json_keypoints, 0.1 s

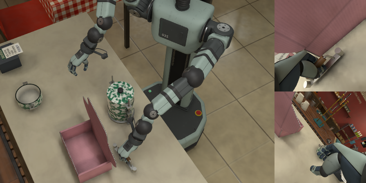R 500 -291 208, 1 -2 -100, 87 -50 2, 35, tips 12 15 104, 18 63 105, 3 63 105, -11 64 102. L 699 55 31, 0 0 -100, -93 36 0, 0, tips 11 -40 101, 18 -40 104, 4 -40 103, -10 -35 100. Base. Camera 1318 426 1574, -51 -26 -82, -48 88 2
{"right": {"points": [498.5, -288.5, 327.9, 475.7, -277.0, 207.5, 523.5, -304.5, 208.4], "thumb": [12.5, 15.4, 104.2], "index": [18.1, 63.3, 105.2], "middle": [3.1, 63.0, 105.2], "ring": [-10.5, 63.7, 101.9]}, "left": {"points": [699.4, 54.9, 150.9, 689.9, 58.8, 30.9, 708.5, 51.6, 30.9], "thumb": [11.4, -40.4, 101.1], "index": [17.6, -39.9, 103.9], "middle": [3.7, -39.9, 102.7], "ring": [-10.4, -34.8, 99.7]}, "base": [0.0, 0.0, 0.000]}

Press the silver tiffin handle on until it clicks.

{"right": {"points": [498.1, -288.5, 328.0, 475.3, -277.0, 207.6, 523.1, -304.6, 208.5], "thumb": [12.6, 15.5, 104.2], "index": [18.1, 63.8, 105.3], "middle": [3.1, 63.8, 105.2], "ring": [-10.5, 63.4, 101.9]}, "left": {"points": [694.2, 51.7, 178.0, 684.5, 55.7, 58.0, 703.4, 48.3, 57.9], "thumb": [19.7, -73.7, 74.7], "index": [14.9, -13.2, 85.1], "middle": [4.5, -29.6, 96.0], "ring": [-9.2, -32.5, 98.9]}}
